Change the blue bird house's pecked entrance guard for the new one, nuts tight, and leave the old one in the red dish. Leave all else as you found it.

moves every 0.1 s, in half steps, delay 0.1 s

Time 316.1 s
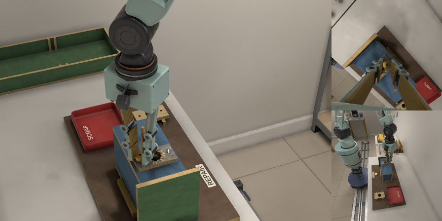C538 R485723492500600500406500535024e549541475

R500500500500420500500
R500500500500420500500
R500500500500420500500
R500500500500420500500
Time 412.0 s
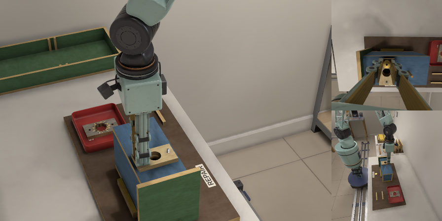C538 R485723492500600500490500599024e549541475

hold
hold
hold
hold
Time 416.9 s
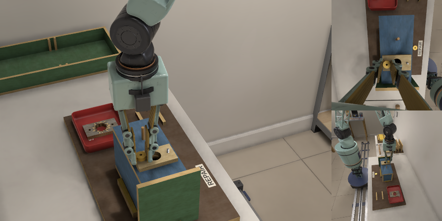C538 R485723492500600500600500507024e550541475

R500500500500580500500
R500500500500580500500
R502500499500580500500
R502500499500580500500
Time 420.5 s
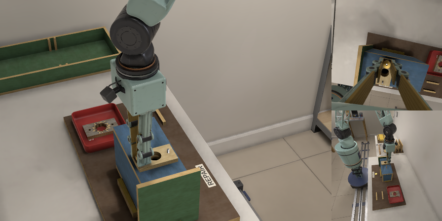C538 R485723492500600500457500590024e549541475

R500500500500560500500
R500500500500548500500
R500500500500522500500
hold
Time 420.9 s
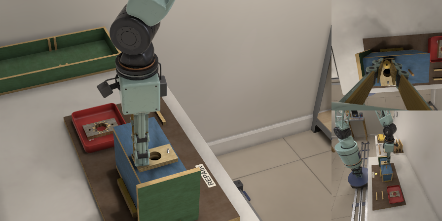C538 R485723492500600500485500599024e549541475

hold
R500500500500502500520
hold
hold
hold
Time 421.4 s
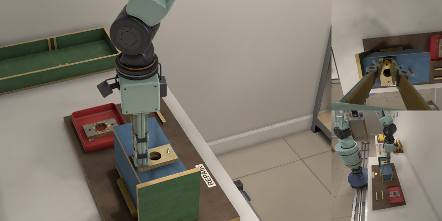C538 R485723492500600500486500599035e549541475

hold
hold
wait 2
R500484500
R502466499500494500500
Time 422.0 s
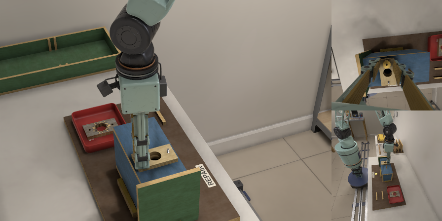C538 R485723492500600500486500599044e549541475

R505456502500470500500
R511460508500448500500
R526474521500434500500
R542488533499428498500
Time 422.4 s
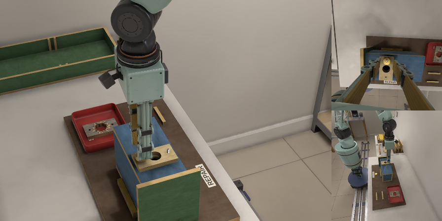C538 R487714493499600500460500592044e558536474

R549498536499430498500
R549500536500430500500
R549500536502430499500
R549500536502430499500
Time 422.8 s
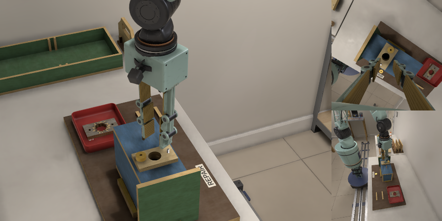C538 R496714500499600499422500563044e563534478

R549500536501432497500
R550500538501432497500
R549502536501430497500
R545502534502430499500
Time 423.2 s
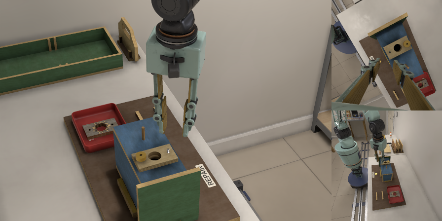C538 R508714509499600499400499509044e570532483

R542506531504430498500
R536516525504428498500
R525528519501428497500
R517540512501428497500
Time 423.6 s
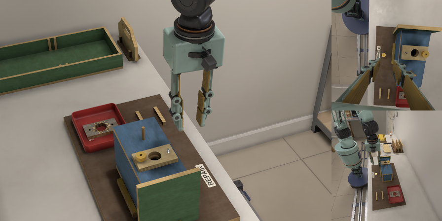C538 R516716515499600499410499457044e571532487

R508548507502428499500
R503552501502428499500
R500554500502426499500
R499556498503426501500
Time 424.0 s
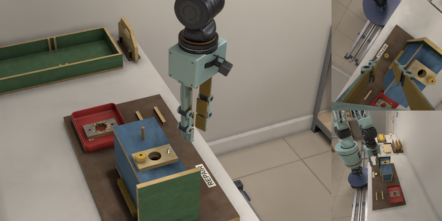C538 R518727517500600499446499416044e563538492

R500556500501428502500
R500554500500428500500
R500556500500428500500
R500558500501428502500
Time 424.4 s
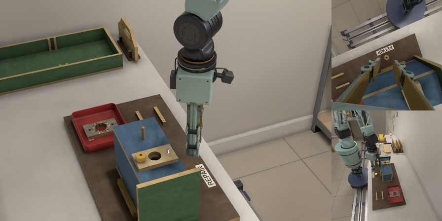C538 R518739517501600499499499400044e553545498

R501560502501442502500
R502562499501462502500
R502550499501480502500
R500532500500492500500
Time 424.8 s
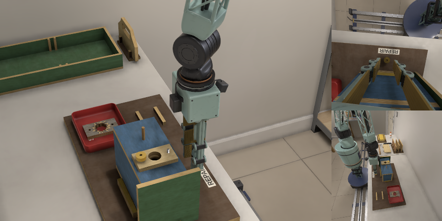C538 R518752517500600500536499407044e543554503

R500514500
hold
R502500499
hold
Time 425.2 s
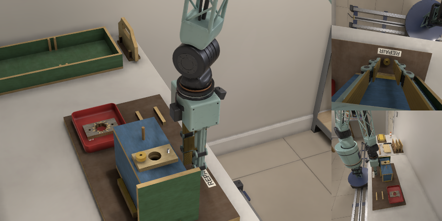C538 R518755517500600500538499407044e541556504

hold
R500508500
R498520501
R498526501
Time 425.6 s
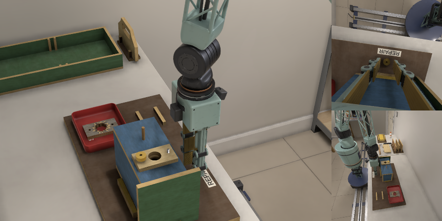C538 R518756517500600500537500407044e540557505

R499526498
R501522497
R500518500
R501510502
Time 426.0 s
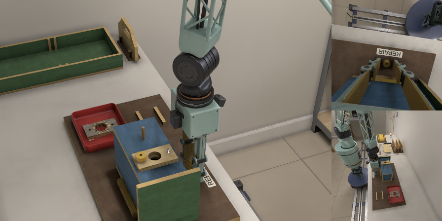C538 R518762516500600500537499407044e536562507

R500504500
hold
R500500500501500502466
hold
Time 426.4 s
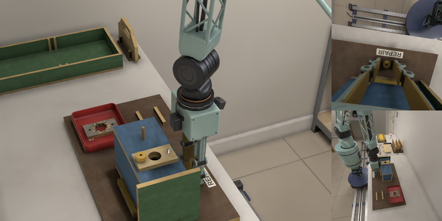C538 R518763516500600500537500407044e536562507

R500500500500500500500
hold
hold
hold
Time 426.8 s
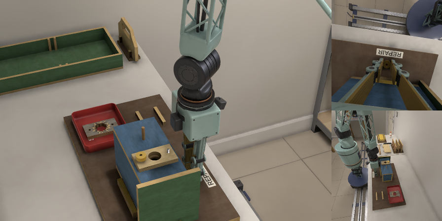C538 R518763517500600500538500407024e536562507

hold
hold
R500484500
R500462500500496500500
R500436500500478500500
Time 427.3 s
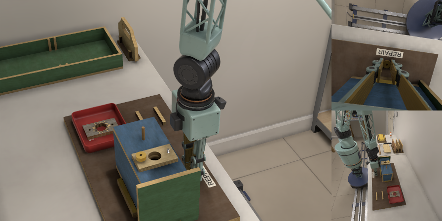C538 R518762517500600500537500407024e537561507

R500422500500458500500
R502414499499442498500
R500414500499432498500
R500416500499428498500
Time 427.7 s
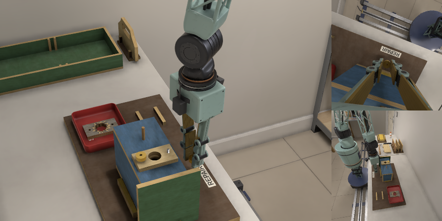C538 R518743516499600500567501426024e553545498

R500418500499426498500
R500420500499426498500
R496422497499428498500
R491430491500428500500
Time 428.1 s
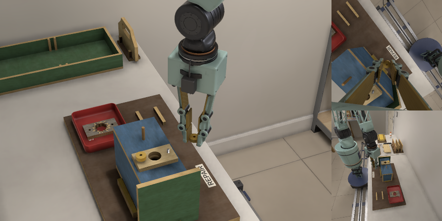C538 R518725516500600500596500472024e567535490

R485444483500428500500
R474462473499428498500
R465478464499426498500
R459490456499426498500
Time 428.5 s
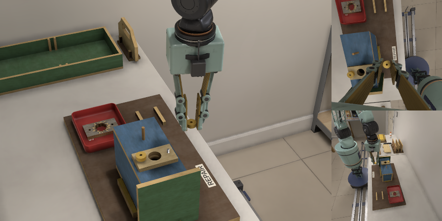C538 R513714512500600500597500526024e571531483

R455498453498428501500
R455502453498430501500
R459506457496436502500
R473514471497450504500
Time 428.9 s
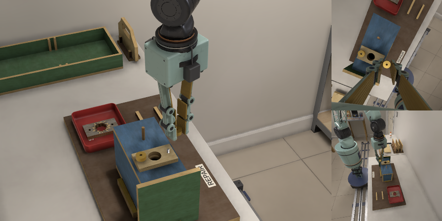C538 R504714502501600501569498572024e565533477

R487524486497464504500
R498526496497480504500
R500518500498490501500
R500508500
